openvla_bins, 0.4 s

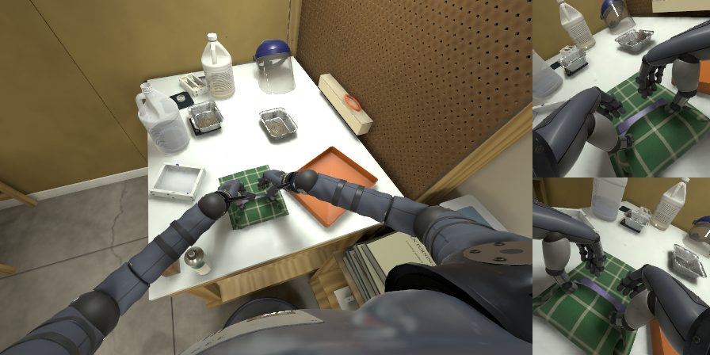R -4 57 791, -30 62 73, -47 -76 45, 39, tips 15 19 124, 21 73 126, 4 72 125, -12 73 122, -28 75 109. L -83 77 778, 29 47 83, 11 85 -52, 39, tips 15 -18 125, 20 -73 125, 4 -72 125, -13 -73 122, -27 -75 109. Base. Head -15 55. Camera 1601, 0 -57 -82

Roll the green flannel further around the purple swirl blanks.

129 131 126 132 126 120 70 128 132 128 128 124 128 128 125 128 128 124 128 128 124 128 129 131 126 128 127 137 70 128 124 128 128 132 128 127 131 128 128 132 128 128 131 128 128 128 128 128 128
